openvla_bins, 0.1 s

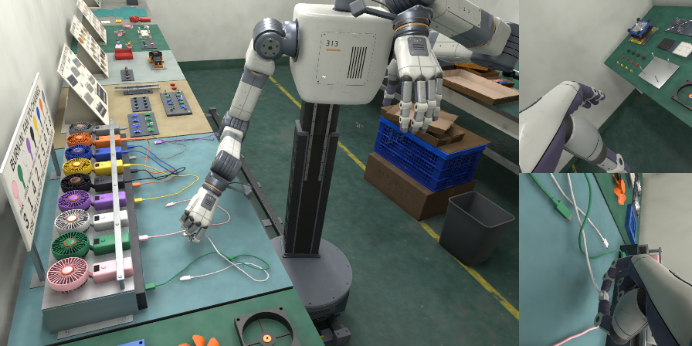R -202 173 1107, -62 66 42, 0 54 -84, 4, tips 17 33 106, 23 59 108, 6 45 62, -10 43 56, -22 42 51. L 262 -115 747, -5 84 54, -4 -54 84, 96, tips 15 12 123, 21 -106 124, 4 -106 125, -13 -107 122, -28 -104 102. Base. Camera 791, 5 -84 -54

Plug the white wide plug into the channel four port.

120 122 138 129 124 125 0 128 126 130 128 130 130 128 128 128 128 128 128 128 128 128 128 128 128 128 128 128 255 128 128 128 128 128 128 128 128 128 128 128 128 128 128 128 128 128 128
